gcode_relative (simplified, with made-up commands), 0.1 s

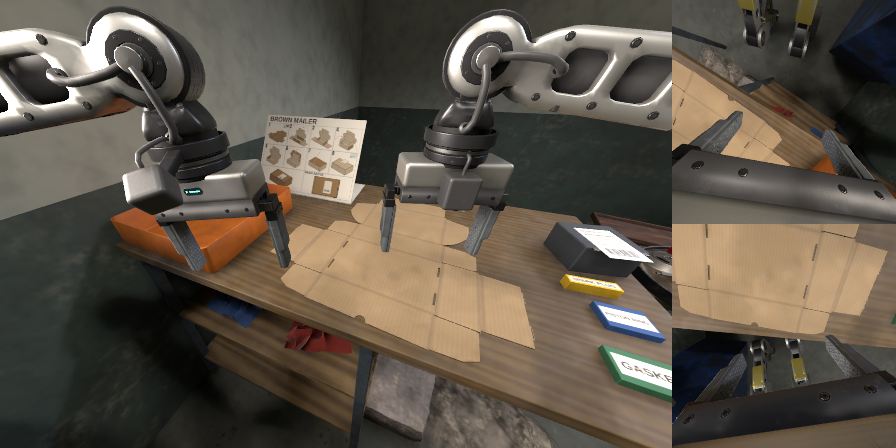R 387 -113 194, 0 0 -100, 0 -100 0, 110. L 346 144 191, 0 -10 -100, 0 100 -10, 110. Base. Head 3 33. Camera 129 5 388, 84 4 -54, 5 -100 0

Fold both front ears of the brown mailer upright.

T1 G91 G1 X-0.1 Y-0.9 Z0.1
M100 (base) 9.5 -0.2 -3.0
